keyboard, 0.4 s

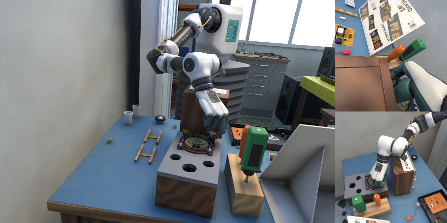R 164 319 654, -4 100 6, 58 7 -81, 9, tips 15 36 123, 24 60 125, 6 60 125, -10 40 58, -21 41 52. Base. Camera 456, 2 36 93, 100 -7 0

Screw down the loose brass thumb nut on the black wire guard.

> s1 e5 x9 thumb 0 -9 2 index 1 4 1 middle 0 4 1 ring -1 3 -1 little 0 1 -1
